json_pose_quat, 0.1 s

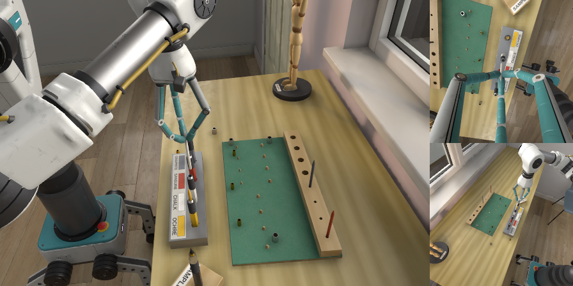R 467 -293 971, 1 0 -100, -93 36 -1, 2, tips 0 -8 199, 6 4 199, -6 3 199. Base. Camera 499 -843 1411, 4 76 -65, 99 -12 -8
{"arm": {"position": [0.467, -0.293, 0.971], "rotation": [0.002, -0.565, 0.825, -0.003], "gripper": 0.002, "thumb": [0.000, -0.008, 0.199], "index": [0.006, 0.004, 0.199], "middle": [-0.006, 0.003, 0.199]}, "base": [0.000, 0.000, 0.000]}

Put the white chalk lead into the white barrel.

{"arm": {"position": [0.461, -0.291, 0.971], "rotation": [0.000, -0.565, 0.825, 0.000], "gripper": 0.000, "thumb": [0.000, -0.003, 0.197], "index": [-0.002, -0.001, 0.196], "middle": [0.002, -0.001, 0.196]}}
